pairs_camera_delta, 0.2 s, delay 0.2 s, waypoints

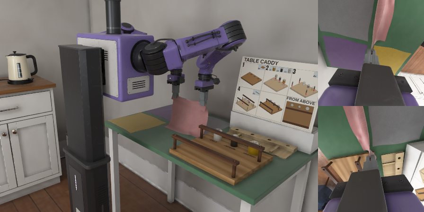R 229 -15 1400, -1 96 29, 75 -19 63, 2. L 94 -59 1542, -1 96 29, -74 19 -65, 2. Base. Camera 567, 1 -96 -29

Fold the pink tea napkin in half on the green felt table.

R: position x=+17 y=-42 z=+3 rotation rx=-0.1 ry=-0.3 rz=-0.2 grip=+1 | L: position x=+17 y=-42 z=+3 rotation rx=+0.2 ry=+0.4 rz=+0.0 grip=+1 | base forward=+0 left=+0 turn_left=+0.0
